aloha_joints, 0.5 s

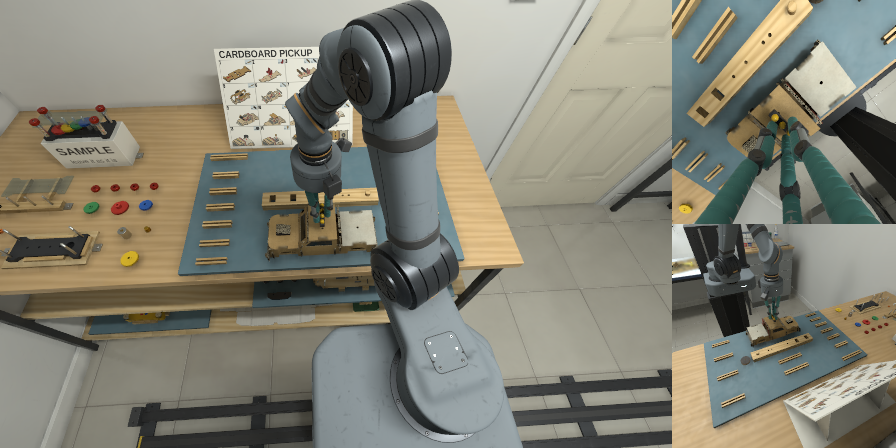R joints -12 -18 16 127 -11 43 -160, 457 176 139, 0 0 -100, -2 -100 0, 20. Torso joints 774. Base. Camera 9 164 775, 54 -3 -84, -6 -100 0
[-0.217, -0.314, 0.278, 2.212, -0.198, 0.754, -2.786, 0.16, 0.774, 0.000, 0.000, 0.000]

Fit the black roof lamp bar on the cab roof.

[-0.215, -0.319, 0.292, 2.225, -0.187, 0.725, -2.791, 0.13, 0.774, 0.000, 0.000, 0.000]
